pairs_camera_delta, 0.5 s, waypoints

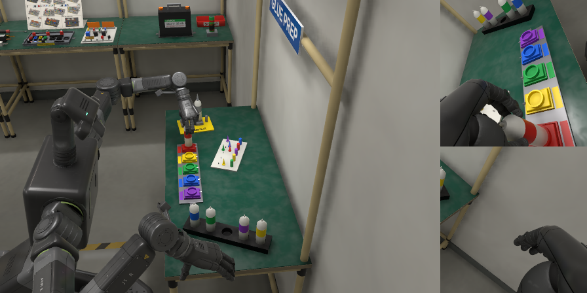R -36 322 1033, 0 80 59, 98 -12 16, 96, tips 15 -12 123, 21 106 124, 4 106 125, -13 107 122, -28 104 102. L -149 -77 1829, 1 80 61, -44 -54 72, 27, tips 15 -25 124, 24 -66 125, 6 -68 125, -10 -43 56, -22 -42 51. Base. Camera 1898, 0 -80 -60

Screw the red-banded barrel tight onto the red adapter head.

R: position x=+1 y=+0 z=+0 rotation rx=+0.0 ry=-0.1 rz=+0.1 | L: position x=+1 y=+1 z=+2 rotation rx=-0.3 ry=+48.2 rz=+36.1 grip=-16 thumb thumb_x=+1 thumb_y=-26 thumb_z=-8 index index_x=-2 index_y=+13 index_z=-4 middle middle_x=+0 middle_y=+12 middle_z=-4 ring ring_x=+0 ring_y=+1 ring_z=+1 little little_x=+1 little_y=+0 little_z=+0 | base forward=+0 left=+0 turn_left=+0.0
